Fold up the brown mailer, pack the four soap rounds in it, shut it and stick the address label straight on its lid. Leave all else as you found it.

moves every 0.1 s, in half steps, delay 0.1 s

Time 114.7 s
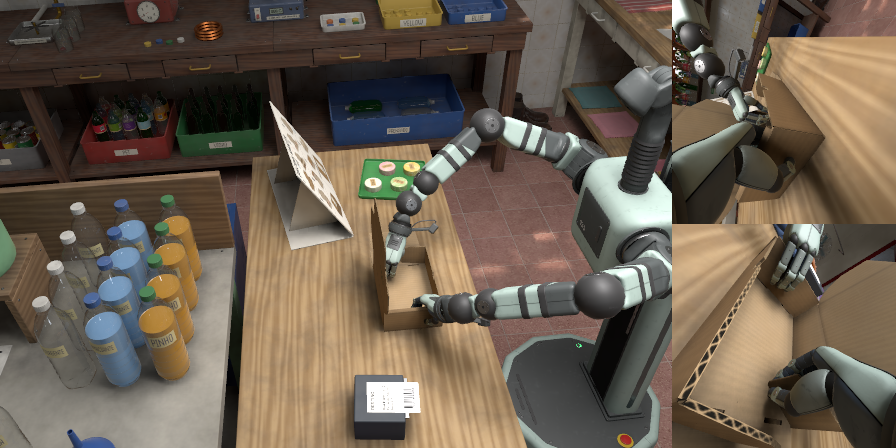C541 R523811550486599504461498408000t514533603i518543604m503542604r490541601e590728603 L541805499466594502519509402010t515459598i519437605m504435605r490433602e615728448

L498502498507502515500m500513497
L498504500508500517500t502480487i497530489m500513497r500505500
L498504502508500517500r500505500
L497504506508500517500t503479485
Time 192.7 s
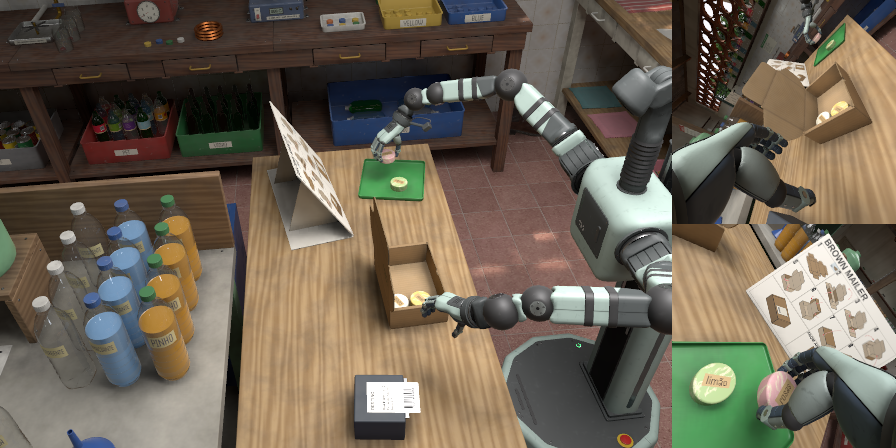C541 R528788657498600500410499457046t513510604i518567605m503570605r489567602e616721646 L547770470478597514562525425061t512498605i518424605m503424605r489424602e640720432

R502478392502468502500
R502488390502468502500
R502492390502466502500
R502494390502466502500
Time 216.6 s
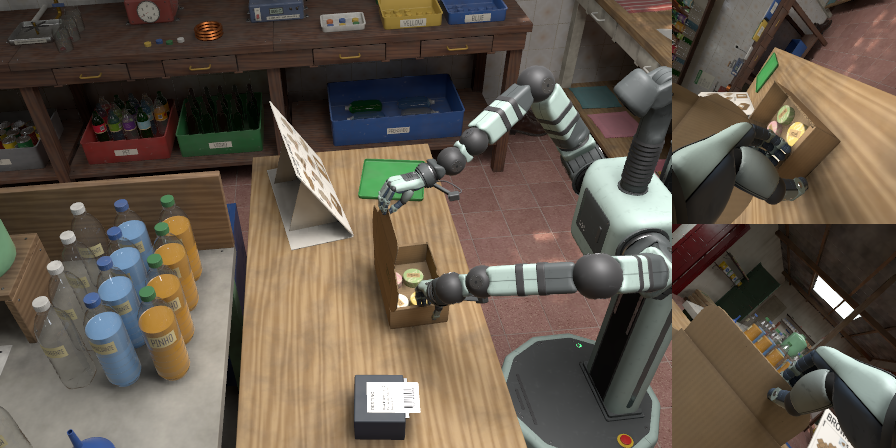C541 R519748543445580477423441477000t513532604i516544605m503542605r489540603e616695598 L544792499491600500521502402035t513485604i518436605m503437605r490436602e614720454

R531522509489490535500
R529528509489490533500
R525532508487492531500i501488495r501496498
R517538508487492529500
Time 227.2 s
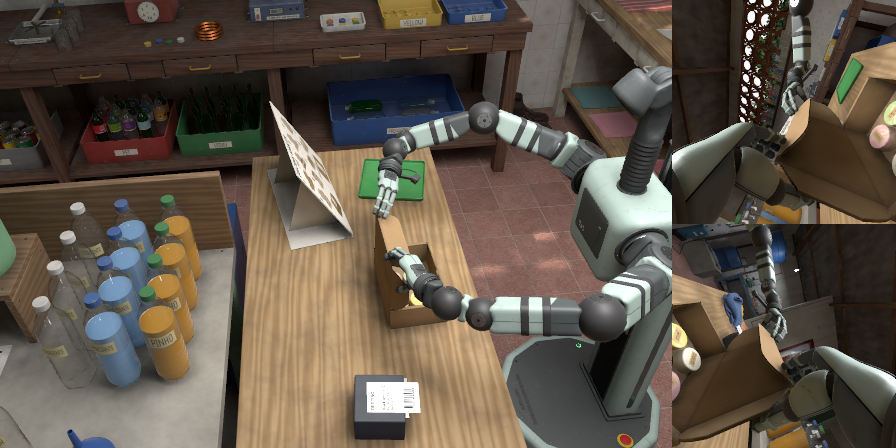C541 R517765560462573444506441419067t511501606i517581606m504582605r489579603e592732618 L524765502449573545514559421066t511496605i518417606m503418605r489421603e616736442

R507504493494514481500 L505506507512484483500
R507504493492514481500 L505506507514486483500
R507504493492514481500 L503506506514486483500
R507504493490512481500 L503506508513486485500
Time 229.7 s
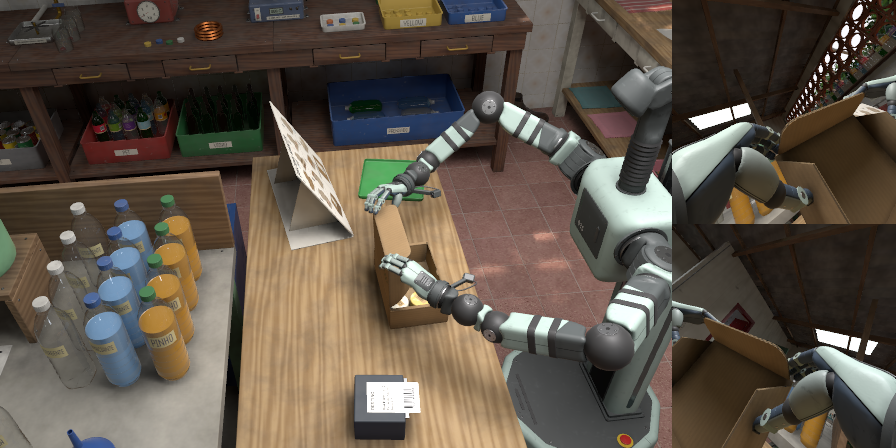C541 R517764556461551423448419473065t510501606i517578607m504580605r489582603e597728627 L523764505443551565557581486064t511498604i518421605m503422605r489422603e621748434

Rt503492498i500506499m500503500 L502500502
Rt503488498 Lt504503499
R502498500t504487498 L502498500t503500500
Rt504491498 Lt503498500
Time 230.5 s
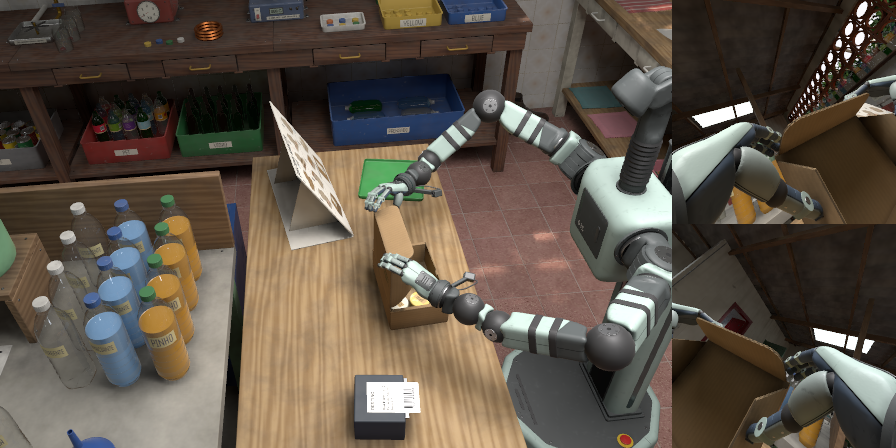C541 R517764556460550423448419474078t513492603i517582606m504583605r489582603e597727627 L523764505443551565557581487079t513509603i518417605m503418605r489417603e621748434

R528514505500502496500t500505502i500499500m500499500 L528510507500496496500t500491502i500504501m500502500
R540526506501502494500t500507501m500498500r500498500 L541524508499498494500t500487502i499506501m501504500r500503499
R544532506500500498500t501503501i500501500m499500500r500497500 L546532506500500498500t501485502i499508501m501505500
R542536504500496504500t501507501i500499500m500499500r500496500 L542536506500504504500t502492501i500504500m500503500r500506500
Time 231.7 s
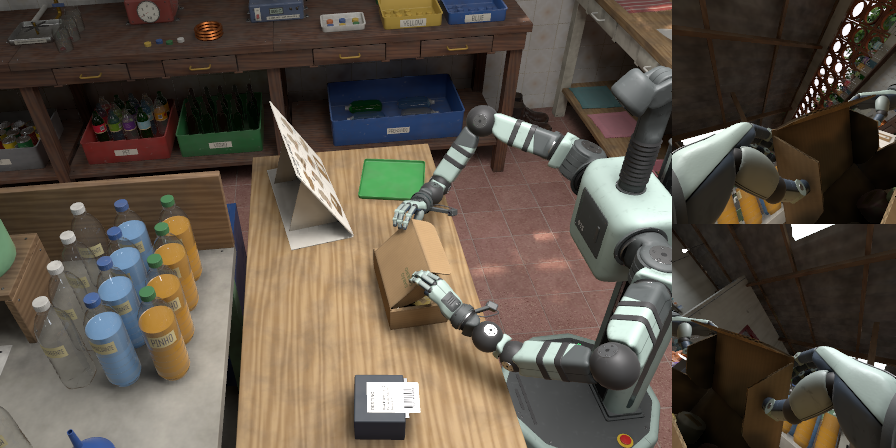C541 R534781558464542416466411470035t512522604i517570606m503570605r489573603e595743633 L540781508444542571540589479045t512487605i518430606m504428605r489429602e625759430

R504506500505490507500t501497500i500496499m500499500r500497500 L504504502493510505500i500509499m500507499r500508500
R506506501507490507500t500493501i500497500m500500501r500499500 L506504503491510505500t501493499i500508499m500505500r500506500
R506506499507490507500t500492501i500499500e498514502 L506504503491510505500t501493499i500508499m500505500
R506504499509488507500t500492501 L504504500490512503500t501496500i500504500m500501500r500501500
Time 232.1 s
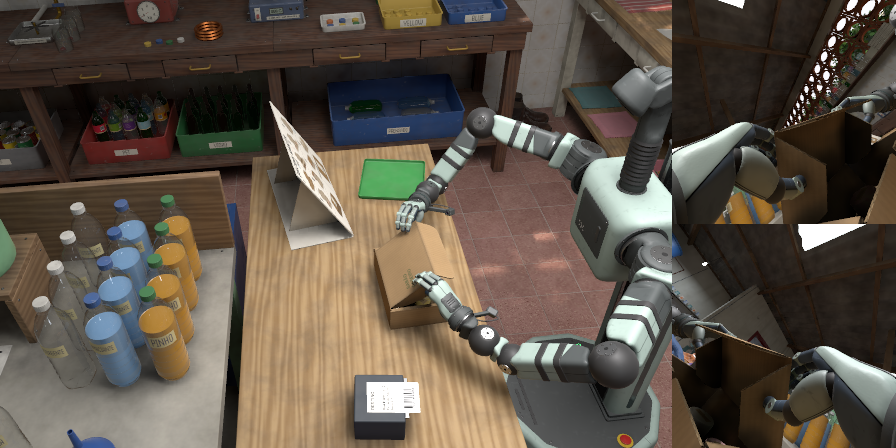C541 R535782558469544416473411463032t513520603i518566605m503565605r489566603e595745634 L541782508448544573535589471033t512482604i518435605m504437604r489438602e624759431

R504502502519488508500t501493501 L504502500480512502500t501500500i500499500m500498500r500498500
R504498502527488509500t501494501i500501501m500501500r500501500 L504500498470512501500t500501500i500499500r500498500
R504498502531488509500 L504500496468512501500i500499500r500498500
R504500502531488509500t501496500i500501500m500502500 L504500496468512501500t500499500i500501500
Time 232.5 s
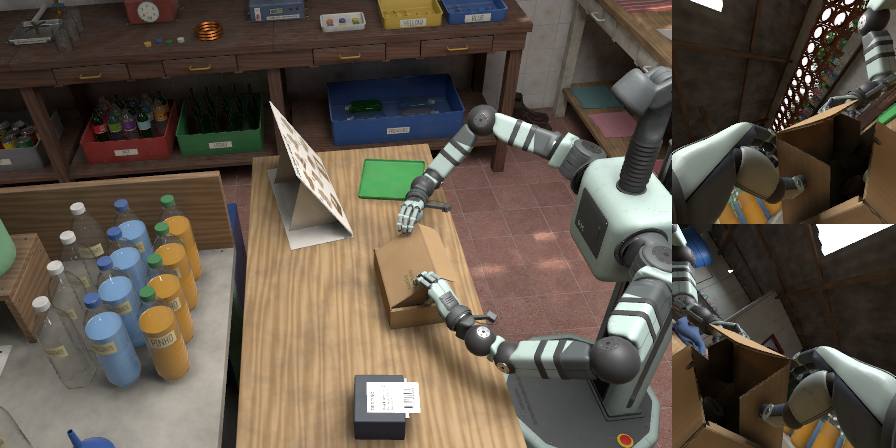C541 R536783559473553420482415450041t512512605i518566605m503565605r489566603e596742634 L542783508454553571530585456035t513483604i517435605m504437604r489438602e624754431

R504500504531488509500t501499500r500501500 L504500498466512499500i500501500
R504500504531488507500t500501500r500502500 L504500498466512499500t500501500i500499500m500497500r500497500
R504500504531488507500m500501500 L504500496466512501500i500498500e495466510
R506502503533490507500 L506502497466512499500m500499500
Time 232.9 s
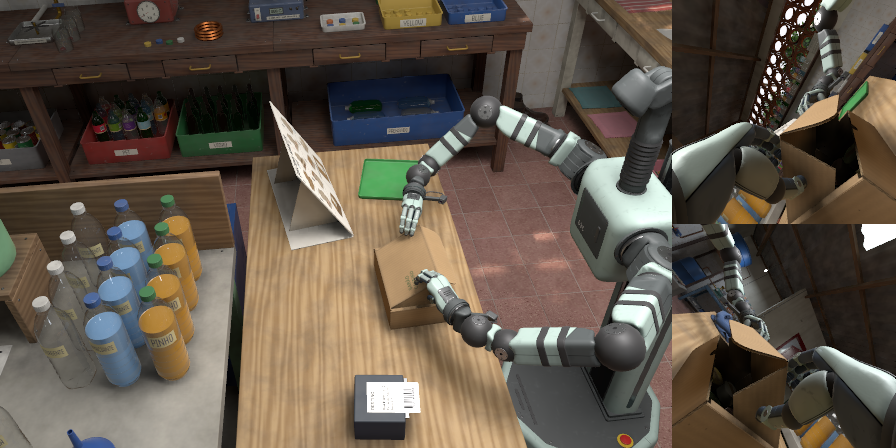C541 R536784560477569432492429430046t513509605i517568605m503567605r489567603e596733630 L543783507460569560526571435036t513483604i517433605m504436604r489436602e624745432

R510508501534494505500 L510508499466506495500m500499500
R514514501534498503500 L512514501466500495500t500501500r500499500
R516518501534502503500 L516518503466496495500i501501500
R510508501530506501500t500499500i501500500m500502500r500501500 L510508501471494493500t500502500i501500500m500499500r500498500
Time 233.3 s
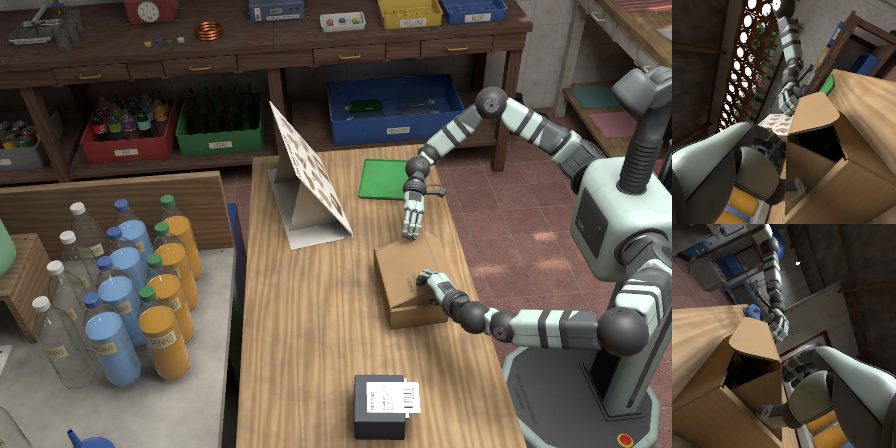C541 R538786561477583449498448415045t513510605i517569605m503568605r489568603e598723624 L544786506464583543524552418040t512484604i517430605m504433604r489434602e624736434

R496482502520508496500 L496482498481492490500
R484460501513510491500t500498500i501501500m500502500r500502500 L484460497491490489500m500499500
R478452500509512491500i500501500 L478450496495490489500t500502500i500499500m500498500r500498500
R477452508505510492500t500497500i499502500m500502500r500503500 L479448488497492492500i499500500m500499500r500499500
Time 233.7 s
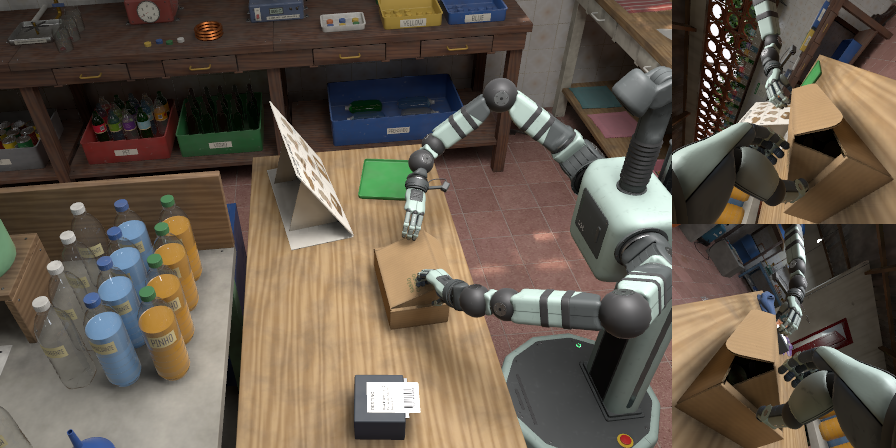C541 R537784562477591465492462408047t513510605i518569605m503569605r489569603e601714618 L544783505468591528531538413042t512486604i518430605m503433604r489433602e624728438

R478448522t500497500i499504500m500503500r500503500 L484446472498494496500t500506500i499497500m500496500r500494500
R480446538498502500500i500503500m500503500r500503500 L490446459t500504500i499500500m500499500r500497500
R482444546496500502500t500496500i500504500m500505500r500504500 L493446451504500502500t500507500i500497500m500495500r500495500
R484454543496498502500 L494454455t500506501i500496500m500495501r500496500
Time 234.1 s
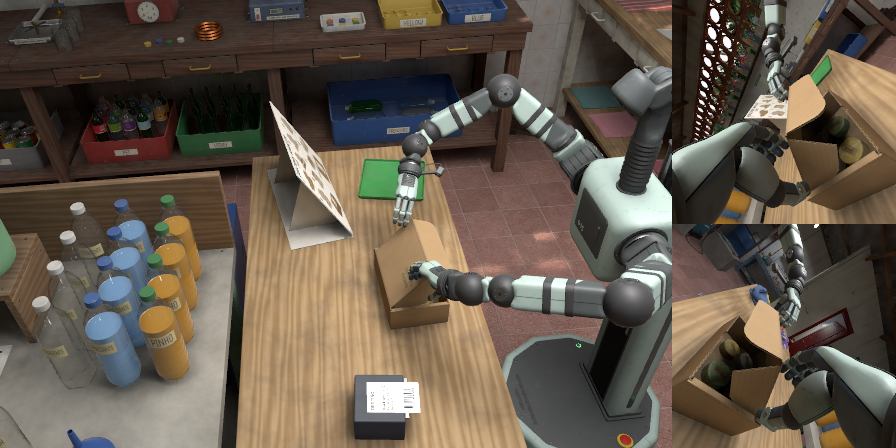C541 R532773566478592468487464407053t513507605i518573605m503572605r489573603e604712620 L540773499471592525537535414049t512490604i517428605m503430604r489428602e626723439

R492476525 L498474476502502502500
Lt501503500
L502500500m500499500
hold
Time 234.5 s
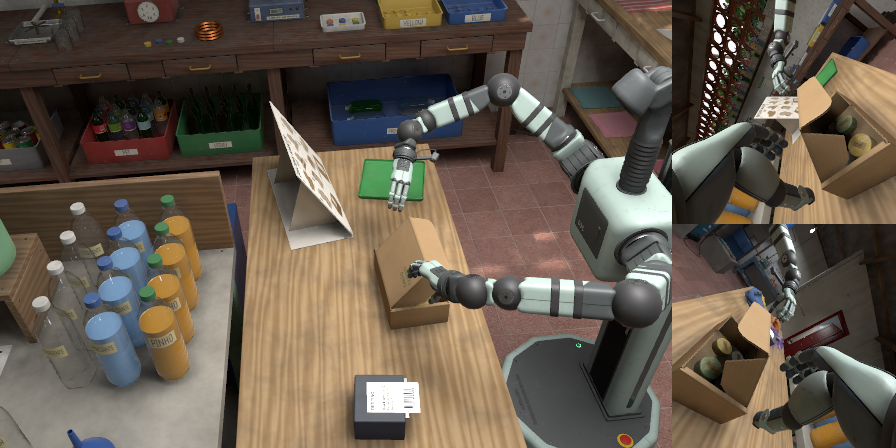C541 R529767572478591466488463408059t513504605i518575605m503576605r489575603e604714624 L539767493470591528535537414059t512496605i517425605m503425605r489425602e628722438

hold
hold
R502500498 L500500500
hold
hold
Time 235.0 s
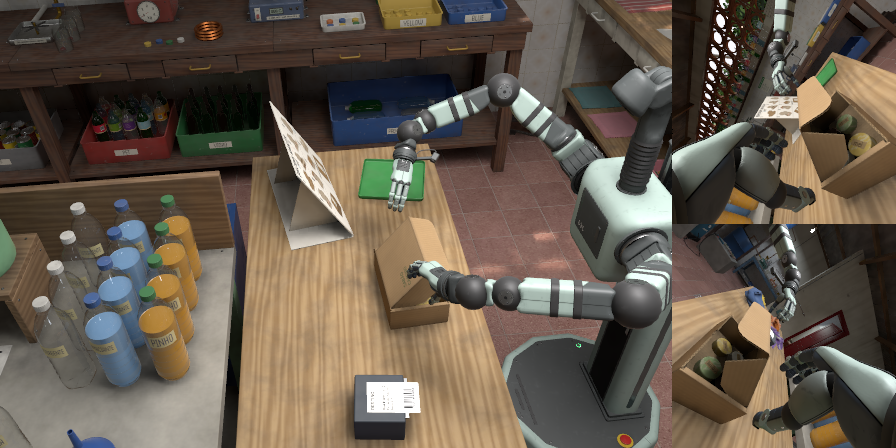C541 R529767571478591466488463408059t513504605i518575605m503576605r489576603e604713624 L539767493470591528535537414060t513497604i517424605m503424605r489424602e628723438

R504498500
hold
Rt500499500i500501500r500501500 Lt500498500i500502500m500501500
R505494494503510492500 L510510499508502501500t500496500r500502500
R507488489506522482500 L518526498518506500500t500492500i500504500m500502500r500505500
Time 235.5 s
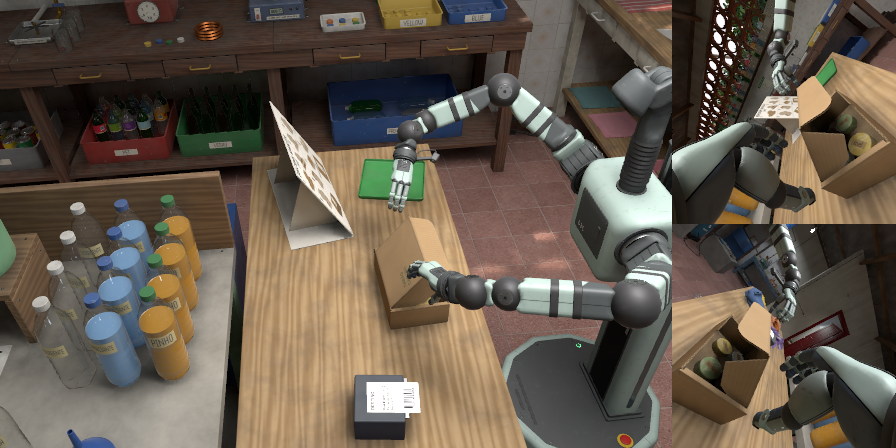C541 R529767571478591466488463408059t513503605i518576605m503576605r489576603e604713624 L539767493470591528535537414060t513497604i517425605m503425605r489424602e628723438

R511484485508528477500 L525538494524510500500t500497500m500502500r500501500
R511484485508528477500t500499500m500501500r500501500 L527538492524510500500t500497500i500504500m500505500r500503500
R509484487508528475500 L527538494524510498500t500498500i500505500m500505500r500504500
R509486489508530475500 L524538498524510498500t500496500i500505500m500505500
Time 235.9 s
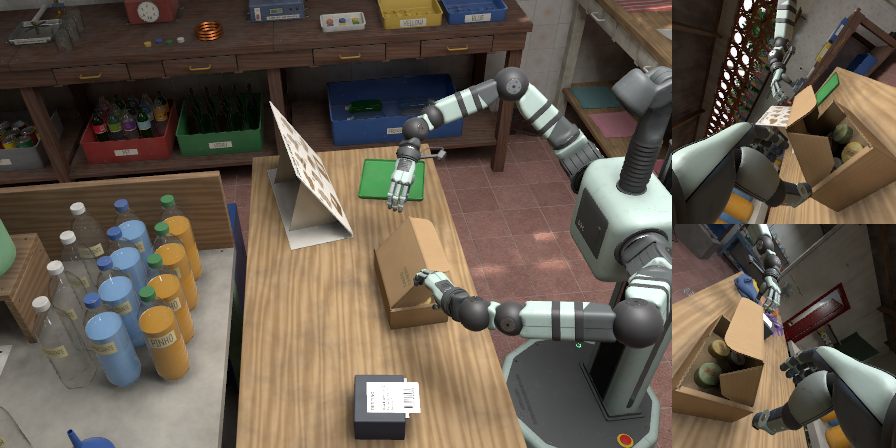C541 R531765569487596474466471411061t512503605i518576605m503576605r489576603e608706619 L543774493472586543530550419051t513491604i517429605m503427605r489427602e629732433

R509486491508530477500 L522538498524510500500t500496500i500505500m500505500r500505500
R509484489508528477500i500501500m500501500 L524538498524510500500t500498500i500501500m500501500r500505500
R509484489508528475500 L522538504520510500500t500494500i500504500m500502500
R509484489508530475500 L515540509516506499500t500499500i500502500m500502500
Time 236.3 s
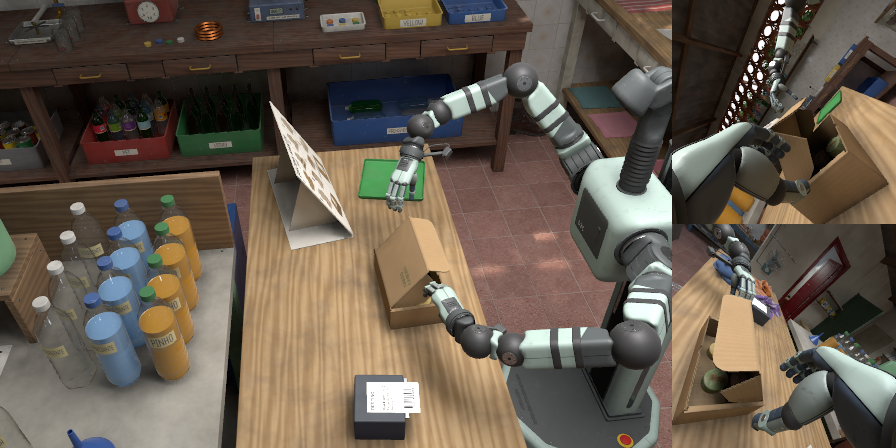C541 R533762567500598481443484419062t512502605i518576605m503577605r489577603e612701613 L548782492476577559525564427042t513488604i517434605m503433605r489433602e629743429

R509486489508530477500 L508540517512504501500i500501500m500501500r500502500
R509486491508528477500t500499500i500501500r500501500 L504542524508502501500t500496500i500503500m500503500
R509486491508528477500 L501542530506502503500t500499500i500501500
R507486491508530477500 L499540530504500502500t500497500i500502500
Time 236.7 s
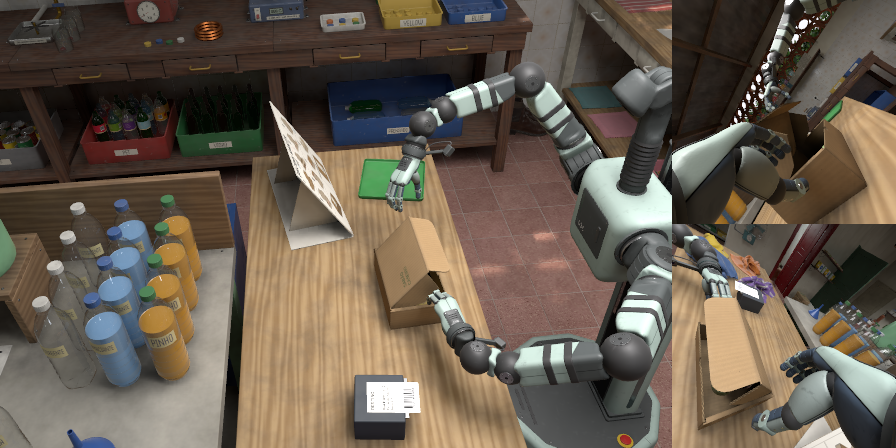C541 R535759564514598486425501434063t512502605i518577605m503577605r489577603e614698607 L550791496478571567522570432037t513485604i517436605m503435605r489436603e627750429

R507486491508530477500 L500526520t500501500i500499500
R509488489508528477500 L501510508502500500500
R508492475508524479500
R504500458506518482500t500499500m500501500r500501500 L502498502500500500500
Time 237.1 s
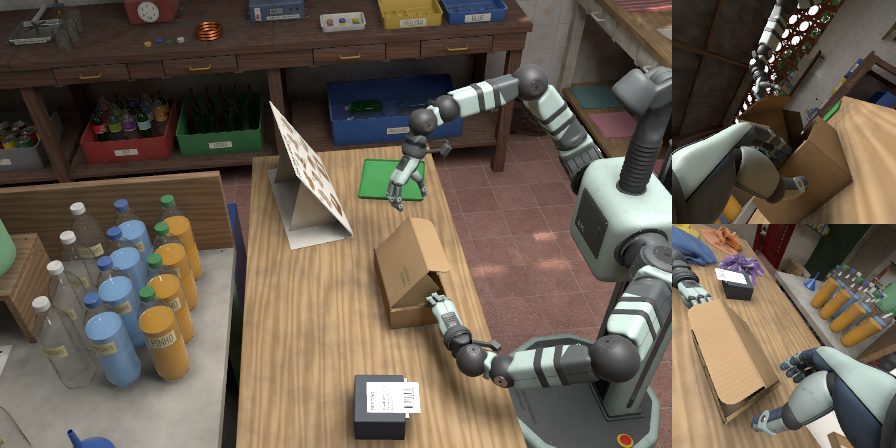C541 R537756562528595487414519452064t512501605i518578606m503577605r489578603e614697602 L549796500478569568521572434035t513484604i517437605m504437605r489437603e624754431

R500510434503512490500
R496520415
R497540423500502500500
R499562446
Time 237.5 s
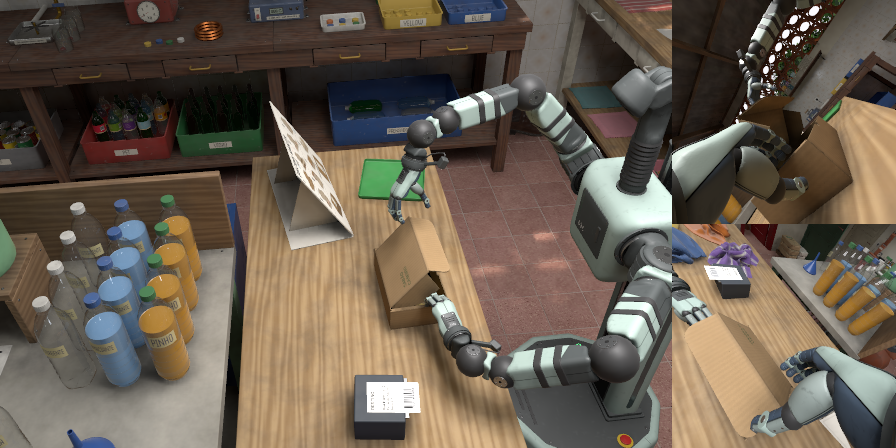C541 R536758548535593487412527461065t512500605i518578606m503578605r489579603e610700593 L549796500478569569521572434035t513485604i517437605m504437605r489437603e624754431

R500550474
hold
R504502502
hold
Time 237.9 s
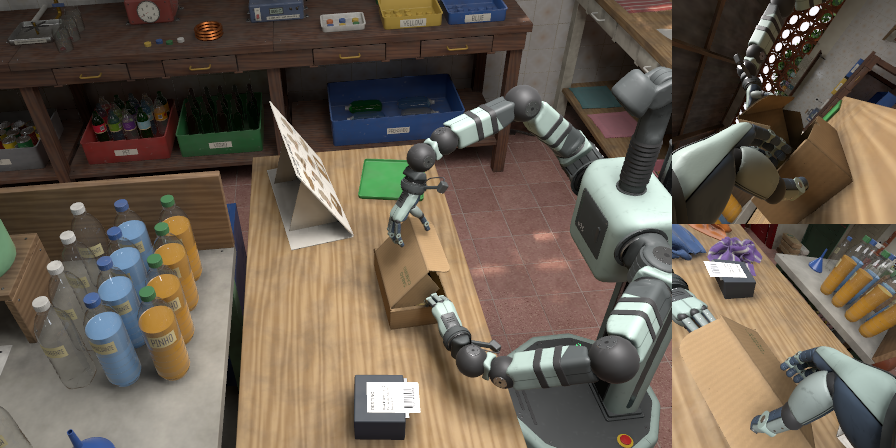C541 R536767540535593487412528462065t512500605i518578606m503578605r489579603e607703588 L549797500478569569521572434035t513485604i517437605m504437605r489437603e624754431

hold
hold
R500498504
R499498506
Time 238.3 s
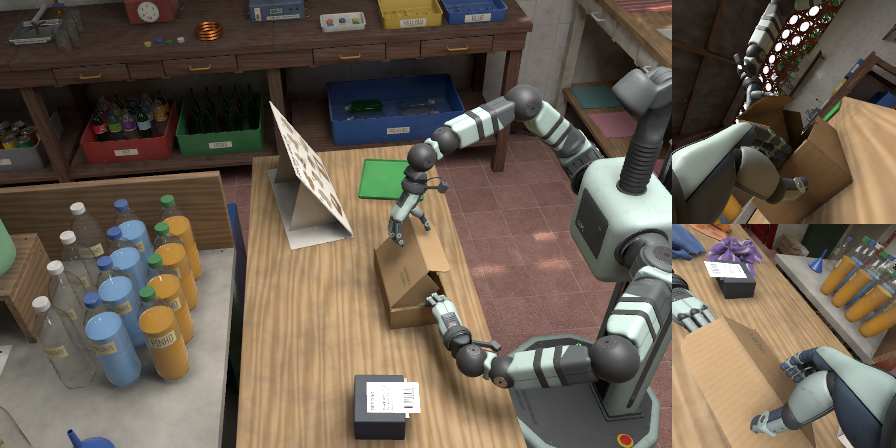C541 R536767540535593486412527462065t512500605i518578606m503578605r489579603e608703588 L549796500478569569521572434035t513485604i517437605m503437605r489437603e624754431

hold
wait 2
L502500502
L502506502
L502510502
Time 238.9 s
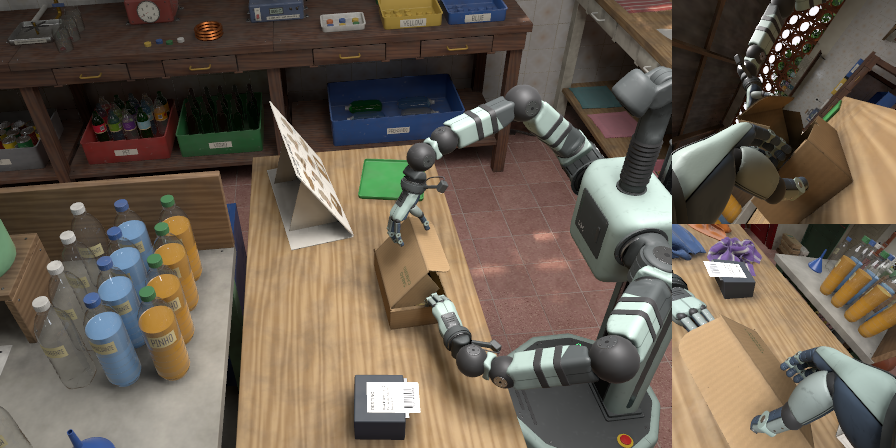C541 R536767541535593486412527462065t512500605i518578606m503578605r489579603e607703588 L549797500478569569521572434035t513485604i517437605m503437605r489437603e624754431

L504512502
L504516502
L502516502m500502500
L502514504i501502500
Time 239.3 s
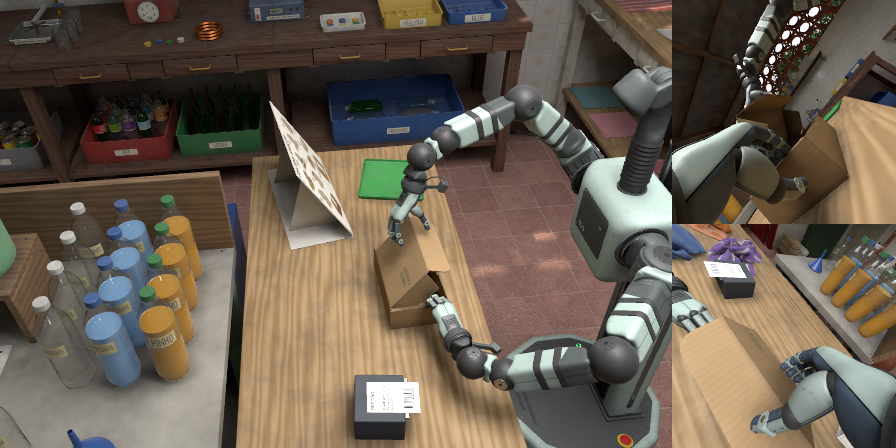C541 R536767541535593487412527462065t512500605i518578606m503578605r489579603e607703588 L549798499477569569521573435038t513485604i517435605m503434605r489437603e623755431

Li501503500m500505500
Li501504500m500506500
Li500505500m500507500
hold
R506504503500498502500i500499500m500498500r500498500 L502514504m500508499
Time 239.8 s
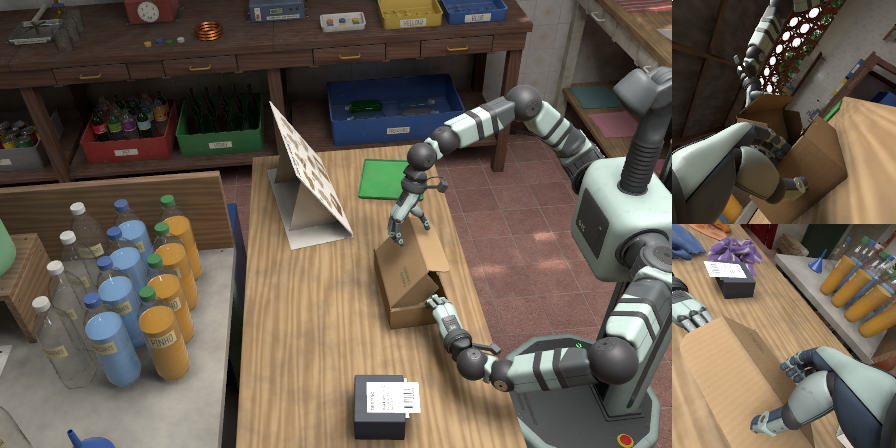C541 R536767541535593486412527462065t512500605i518578606m503578605r489579603e607703588 L549798499476568569520573435038t513484604i518435606m503433605r489437603e623756431

R516514503499498508500m500499500 L502516504i500505499m500508499
R526522504497496512500t500506500i500497500m500498500r500497500 Li500506499m500509499
R530526505497496514500t500500499i500499500m500498500r500499500
R526524506497498516500t500502500i500498500r500499500 Lm500510499
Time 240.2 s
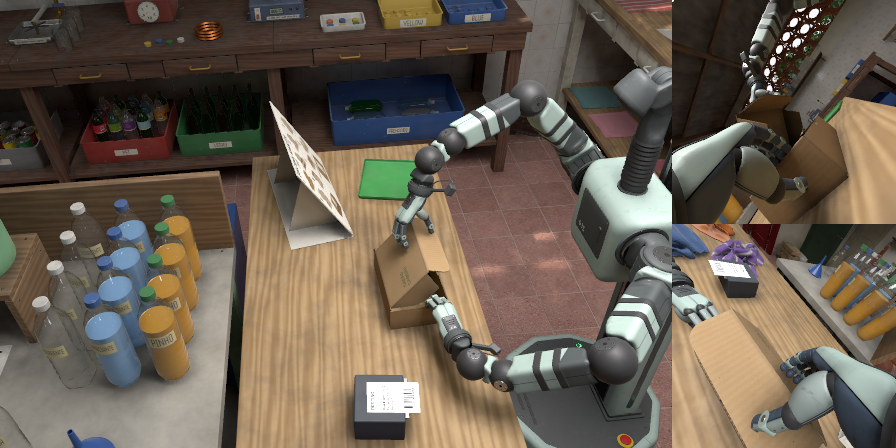C541 R539771541529595486411521459061t512503605i518576605m503577605r489576603e610700589 L549798499476568570520574435037t513484604i518436605m503434605r489437603e623756432

R522522506494498518500t500502500i500497500r500496500
R518520506492500519500t500505501i500496500m500498500r500495500 Li500506499m500511499
R518520506492500521500t500506500i500495500m500497500r500495500
R516520503492500521500t500505500m500497500r500496500 Li500506500m500511499
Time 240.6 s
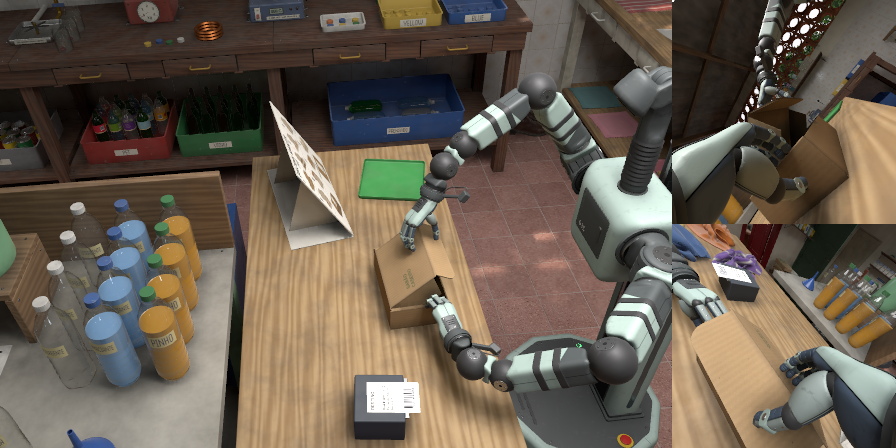C541 R543775542515597482409507458057t513505605i518575605m503576605r489572603e615696590 L549798499476568570520574435037t513484604i518436605m503435605r489437603e623756432

R508514503494498524500i500496500m500496500 Lm500511499
R504512502496498526500t500504500i500495500m500496500r500497500 Lm500512499
R502510502497498528500t500505500m500496500r500497500e504498504 Lm500512498
R502510502497496528500t500505500i500495500m500496500r500496500e500500504
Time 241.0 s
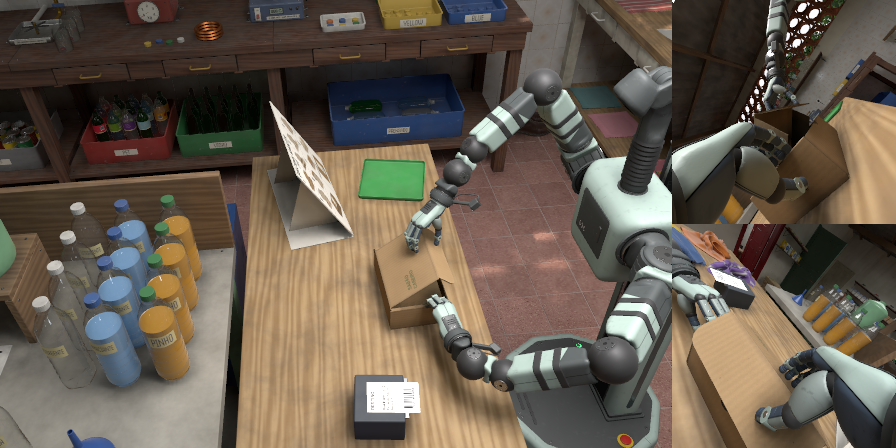C541 R544778542497598478410488457050t513508605i518571605m503572605r489569603e618694591 L549798499476568570520574435036t513485604i518437606m503435606r489437603e623756432

R500510502495496528500t500505500
R500510502495496528500t500506500i500495500m500497500r500497500 Lm500512497
R500510502494494526500t500506499m500497499r500497500 Li499505499
R498510502492492525500t500506499i500495500m500497500r500497499
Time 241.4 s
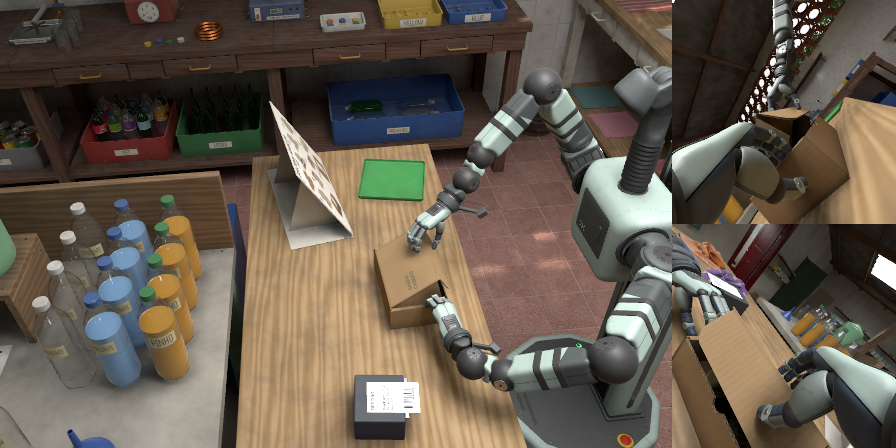C541 R544780542478594475416469455044t513511605i518568605m503568605r489565603e618694591 L549798500476568570519574435036t513485604i518437606m503436606r489437603e623756432

R496510502492490525500t500506499i500494500m500497500r500497499 Lm501512497
R494510501492488525500t500506499m500497500r500497500 Li500504499m501512497
R494510501492490525500t500506499i500494499m500497499r500497500
R498514502490490525500t500506499m500497499r500497500 Li501504499
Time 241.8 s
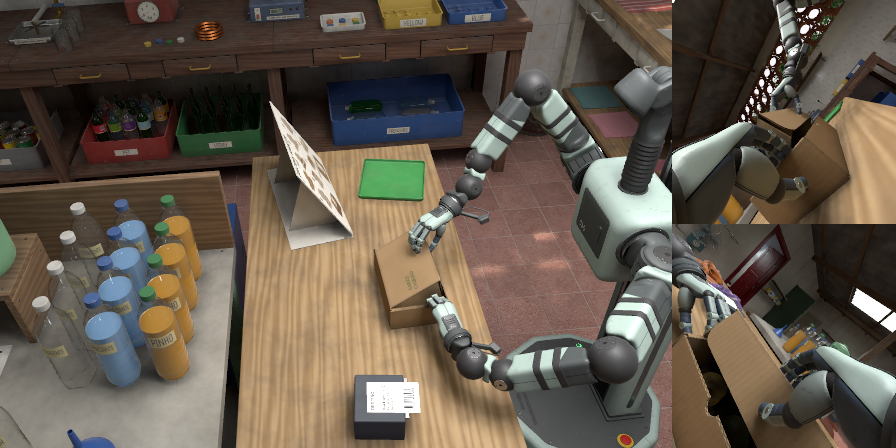C541 R543781542463587468428451451038t513514604i518565606m503564605r489561602e613697596 L549798500476568570519574435035t513485604i517438605m503436605r489437603e623756432

R504522502490490523500m500498500 Li501503499
R508528503488492521500t500503500i500498500
R508530503488494519500t500499500i500500501m500501500r500501500 Lm500512498
R506526505 Li500503500
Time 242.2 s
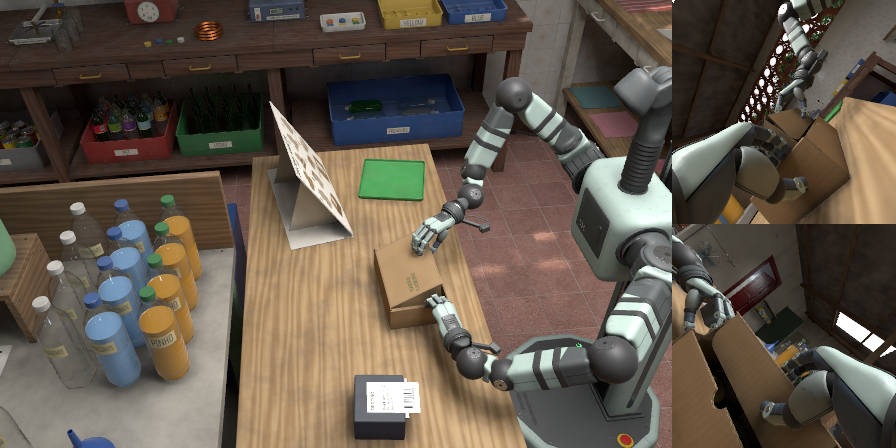C541 R544785542452578459440437451035t513515604i518564605m503562605r489559602e604705602 L549798500476568570520574435035t513485604i518438605m503436605r489437603e623756432

R504518502504500496500 Li500502500
R504512500511502487500t499501500i500499499 L502518500
hold
Lm501513497
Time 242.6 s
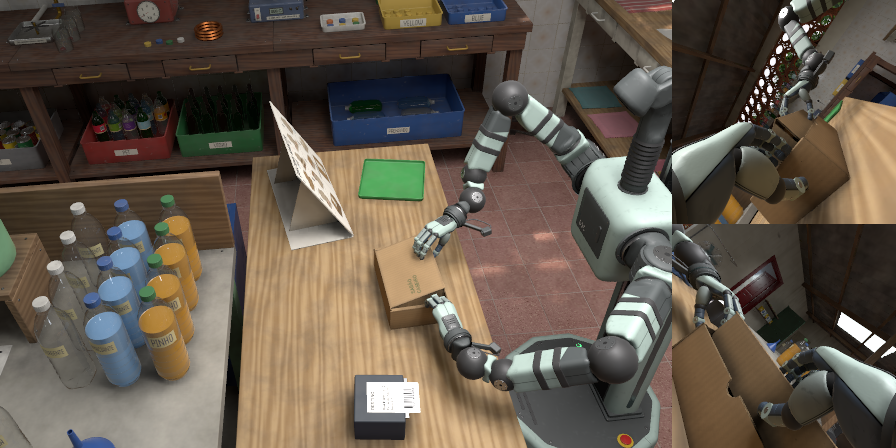C541 R546788542454580461438440450039t515513604i518566605m503564604r489560602e602708602 L549798500476568570520574435035t513485604i518438605m503436605r489437603e623756432

Rt498501500i500499500m500501501r500505500
Rt498507500i500496500m500499501r500501500 Li499502500
R500502500502500496500t499505500i500497500m500499500r500499500 L504508496495498493500
R502502498505502484500t500501500i500499500m500499499 L506482482493492493500m500514497
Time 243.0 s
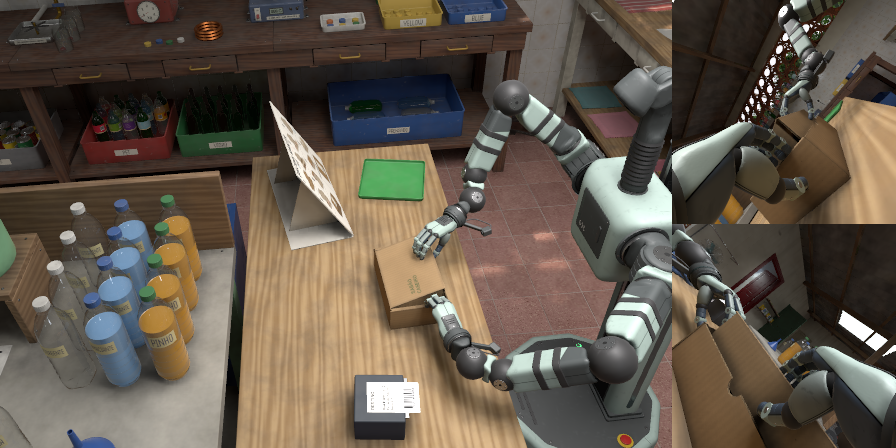C541 R546789542454580461438440450039t515513604i518566605m503564605r489562602e603707602 L549798500476568569520573435035t513485604i518437605m504436605r489437603e623756432

R504502498506504474500t500499500i500501500m500500499 L507458471493484493500i500502500
R506498499507506471500t500499500r500501500 L510446463491476493500i500499500m500502499
R508498501507508471500r500501500 L512452461489472493500m500491502
R508500501507508472500 L512456461489470493500m500490502
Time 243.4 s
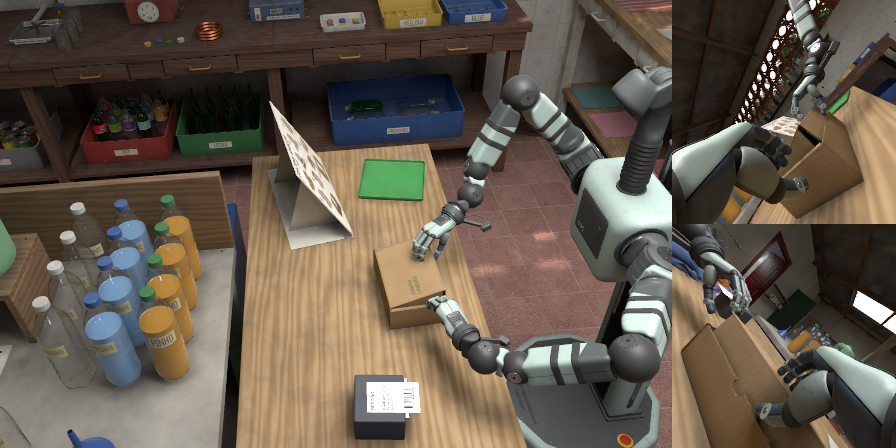C541 R546789542468589467426455450042t515512605i518567605m503566605r489561602e608701598 L550790493471573562533568435029t513485604i517439605m504447603r489437603e630749427

R508502501507508472500t500497500i500503500m500501500r500502500 L512460461489470493500i501499500m500492502
R508502503507508471500m500502500r500503500 L512458461489470493500
R508504503505506472500i500502500r500501500 L510458463489470493500
R508514503500504478500t500497500i500502500m500502500r500502500 L510460463489470493500
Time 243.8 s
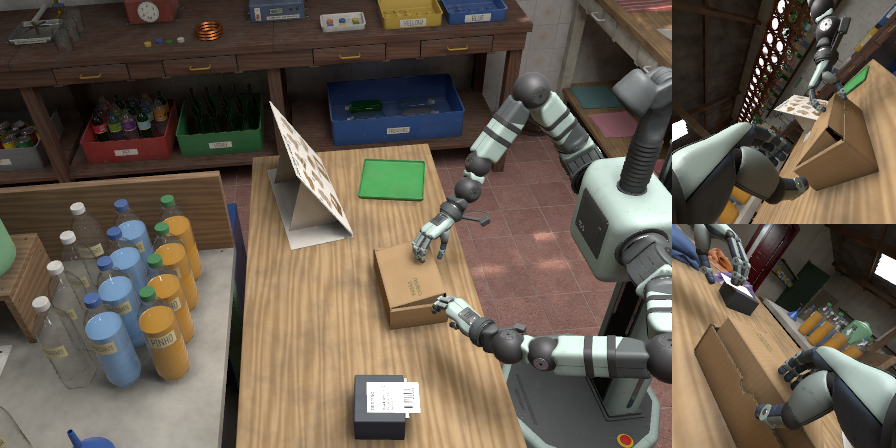C541 R548789542485595472416473453047t515509605i518569605m503569605r489566602e613697593 L552782484463579549550561439035t513485604i518437605m504438605r489437603e643742422

R508520503500502482500t500498500i500501500m500501500r500499500 L509466469490474495500
R506516503506500482500m501500500 L505480484494486497500
R502510500510500483500t500501500i500499500m500499500r501496499
R500506500512500483500r501495499
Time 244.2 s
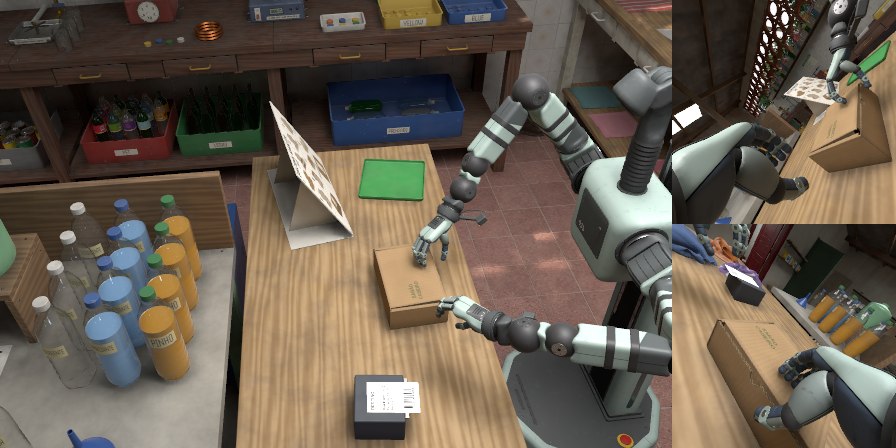C541 R550792543499597475412487454050t515508605i518570605m503570605r489568602e612698593 L553776478459583539561556444035t513485604i518437605m504437605r489437603e652741420

R500508500510500481500m500499500 L502500502500500500500
R500506500510498481500r500496500
R500506502510498481500m500499500
R500506500510500481500r499500500 L502498502
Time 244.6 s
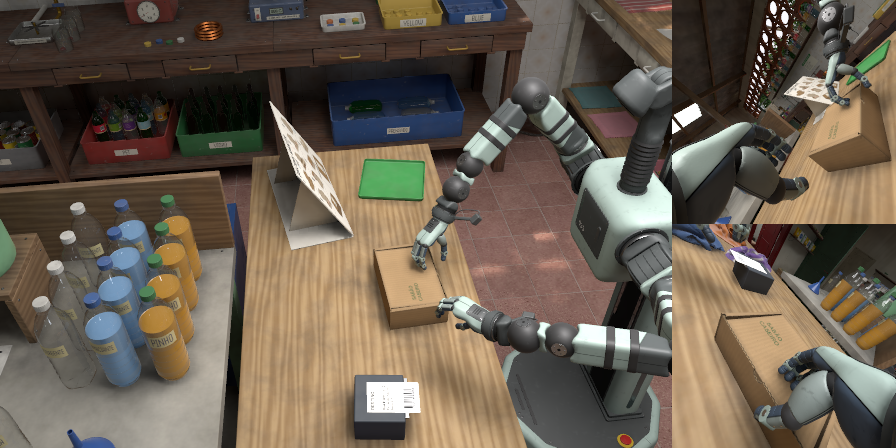C541 R550793542512598483412502453048t515508605i518570605m503569604r490563601e612699590 L553776478459583539561556444035t513485604i518437605m504437605r489437603e652741420

R500508502509500485500m500498501r499502501
R504510502505500490500
Rr500503501
R506512505
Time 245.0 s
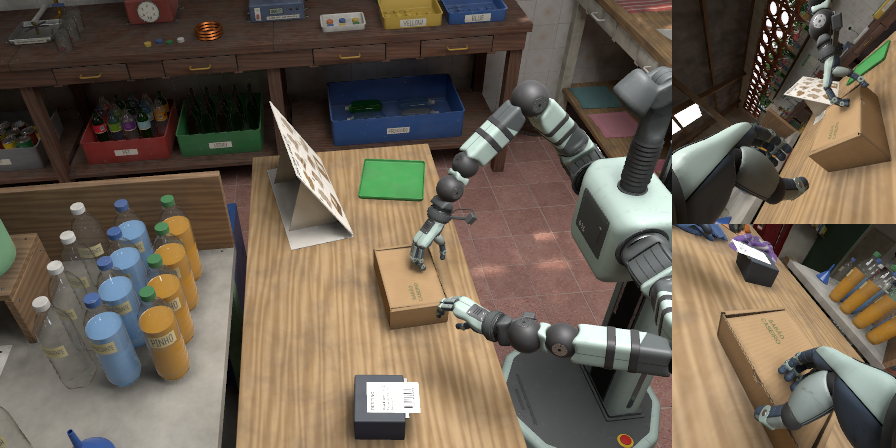C541 R549793542519597487412511454048t515509605i518570605m504568604r489562602e611700588 L553776478459583539561556444035t513485604i518437605m504437605r489437603e652741420

Rr500504501
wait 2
Rm499498502r499505501
hold
Rr499505501
Rr499505501 L500498504
Rm499499501
hold
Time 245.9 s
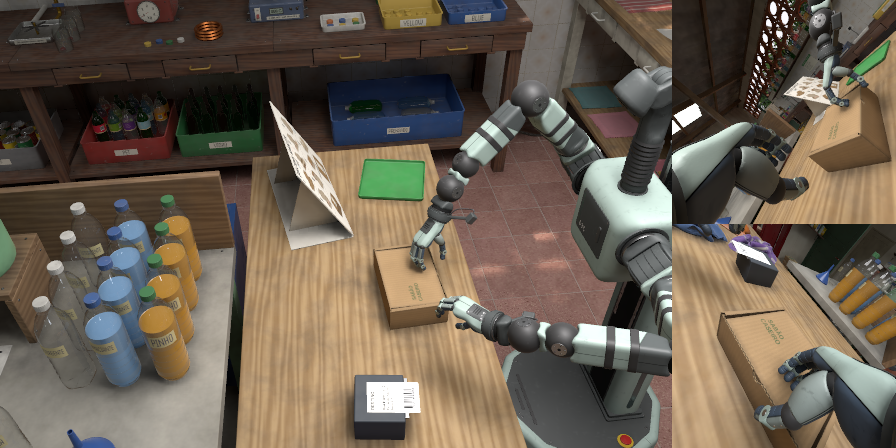C541 R549793542519597487412511454047t515509605i518570605m503568605r489564602e611700588 L553776478459583539561556444035t513485604i518437605m504437605r489437603e651741420

L500500502
Rr500505500
Lt499502501i499497501m500501499
Lt499509501i498491501m500513492r500506498
Lt500516501i497482501m500521478r501521485
Lt501518499i496481499m501523466r502530464
Rr500503501 Lt501517498i497484497m502513468r502521459
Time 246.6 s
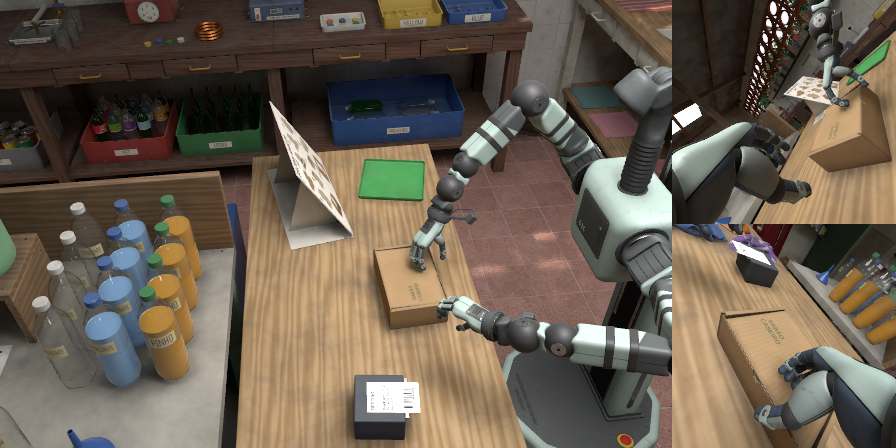C541 R549793542519597487412511454047t515509605i518570605m503568605r489565602e611700588 L553776478459583539561556444041t512493606i516427607m503451596r490446598e651741420

Lt500512498m501504480r501508470
Rr500502501
Lm500500497
hold
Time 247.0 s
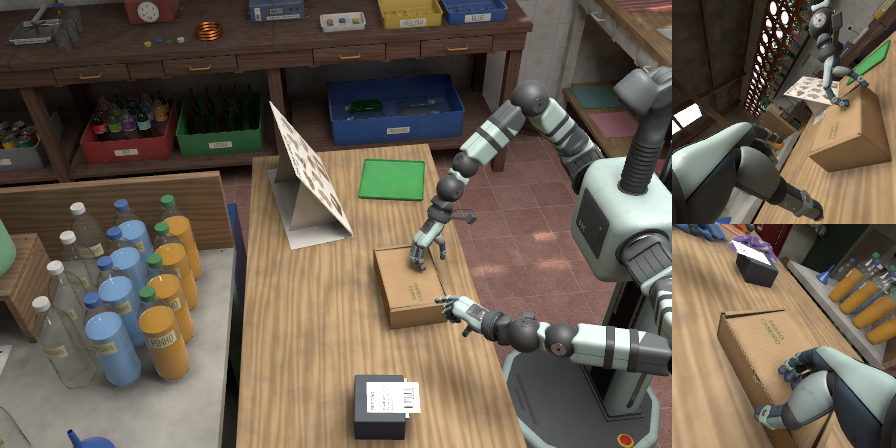C541 R549793542519597487412511454047t515509605i518570605m503568605r489565602e611700588 L553776478459583539561556444060t513510603i513412604m505463564r491467557e651741420

Lr500499499
Rr500501501
R503498508502498496500i500499500m499498501r500500501 L499498494502498500500t500497501i500502501
R500468518502494498500 L496496478510494501500
R493448531499486506500t498504500i500497500m500498500r500501500 L493496465516490499500t500495501i499505501
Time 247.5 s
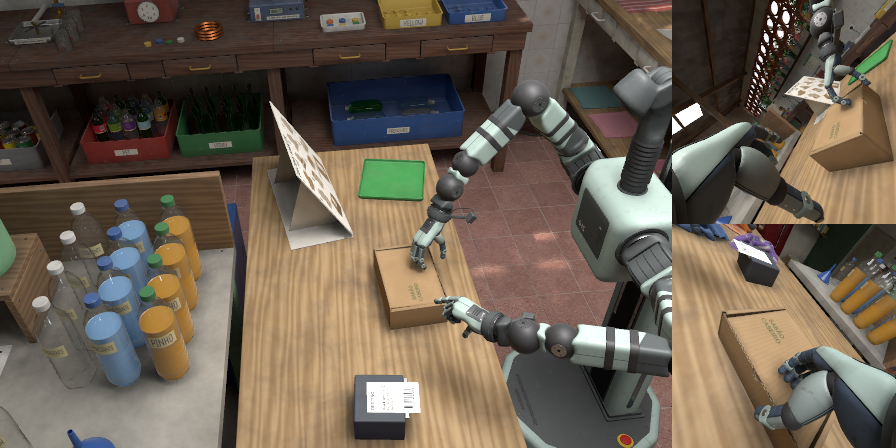C541 R549792543520597488413512453047t515509605i518569605m503567605r489566603e611700588 L553776477459582540561557446059t513509604i513412604m505463563r491466555e651741420

R487450551499476512500t498506500 L496494461518490500500
R484466565499470516500t498501500i500499500m501498500r500498499 L494494461518490502500t500496500i500501500
R477474570498468518500t499503500i500497500m501498500 L491496463516490501500t500497500i500502500
R477476570498468518500t499505500i500495500m500496500r500495500 L491498463516490499500t500495500i500505500
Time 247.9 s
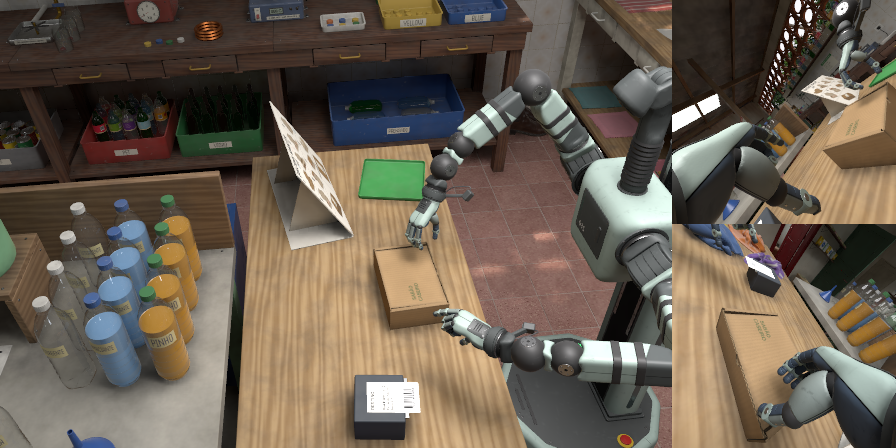C541 R546783554513599491422504438041t513512605i518567605m503565605r489565602e614697596 L551775469455576547565564459052t513504604i513416605m505463563r491466555e655745419

R479476570499466516500t500505500i500495500 L492496461518490500500t500497501i500505501m500500499
R482474569501466516500t500505500i500495500m500495500r500495500 L494496461518490502500t500492501i500509501m500500498r500500498
R480476568500468518500t500504500i500495500 L494494461518490502500t500498500i500503500m500501500r500501500
R480476568498468518500t500505499i500497499m500498499r500495500 L494496461518488500500t500498499i500503499m500500501
